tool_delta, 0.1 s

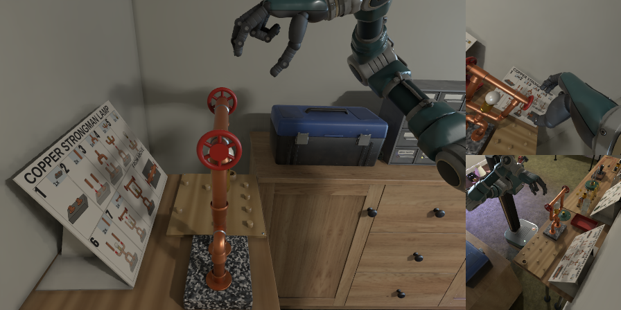R 47 79 521, -45 89 0, -89 -45 -3, 60, tips 15 9 124, 24 84 125, 6 84 125, -10 40 66, -22 39 59. Base. Camera 1327, 1 46 89, 100 -3 0

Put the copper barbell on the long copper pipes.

done
